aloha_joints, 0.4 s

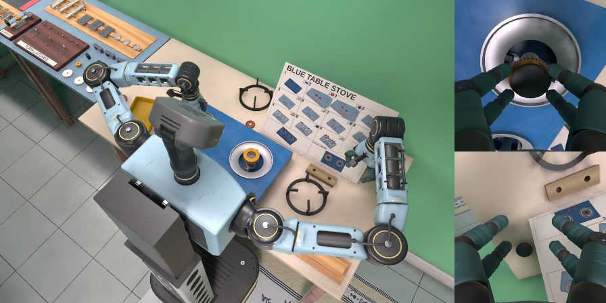R joints 102 70 -88 100 98 -102 -39, 456 -352 143, -1 2 -100, 34 94 1, 50, tips 19 -33 131, 19 33 131, -19 33 131, -19 -33 131. L joints 94 73 -78 139 -78 99 83, 318 224 115, -1 0 -100, 96 26 -1, 41, tips 19 28 131, 19 -29 131, -19 -29 131, -19 29 131. Torso joints 579. Base. Camera -208 -353 1120, 41 34 -85, 60 -80 -3
[1.633, 1.274, -1.370, 2.428, -1.353, 1.728, 1.440, 0.36, 0.019, 0.028, 0.131, 0.019, -0.029, 0.131, -0.019, -0.029, 0.131, -0.019, 0.029, 0.131, 1.778, 1.221, -1.533, 1.746, 1.707, -1.787, -0.681, 0.45, 0.019, -0.033, 0.131, 0.019, 0.033, 0.131, -0.019, 0.033, 0.131, -0.019, -0.033, 0.131, 0.579, 0.000, 0.000, 0.000]

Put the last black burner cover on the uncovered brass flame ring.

[1.685, 1.170, -1.335, 2.206, -1.325, 1.817, 1.389, 0.38, 0.019, 0.029, 0.131, 0.019, -0.030, 0.131, -0.019, -0.029, 0.131, -0.019, 0.029, 0.131, 1.721, 1.223, -1.575, 1.444, 1.641, -1.710, -0.875, 0.44, 0.019, -0.033, 0.131, 0.019, 0.033, 0.131, -0.019, 0.033, 0.131, -0.019, -0.033, 0.131, 0.580, 0.000, 0.000, 0.000]
